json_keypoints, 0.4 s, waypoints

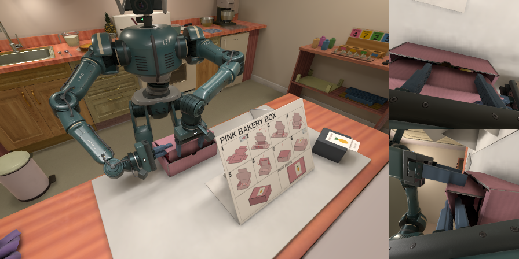R 489 -33 926, -22 98 0, 33 7 -94, 6. L 516 42 921, -12 -3 -99, 24 -97 0, 85. Base. Camera 1026 -98 1426, -75 24 -61, 31 95 -1
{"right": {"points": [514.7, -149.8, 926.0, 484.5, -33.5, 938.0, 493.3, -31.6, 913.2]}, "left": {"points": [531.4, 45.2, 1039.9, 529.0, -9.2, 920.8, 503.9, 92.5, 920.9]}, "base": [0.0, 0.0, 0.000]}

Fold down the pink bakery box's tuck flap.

{"right": {"points": [516.8, -149.9, 918.2, 489.8, -33.0, 930.5, 496.3, -31.5, 907.6]}, "left": {"points": [538.2, 50.1, 1074.3, 535.2, -4.5, 955.4, 510.7, 97.4, 955.4]}, "base": [-0.1, -0.1, 0.000]}
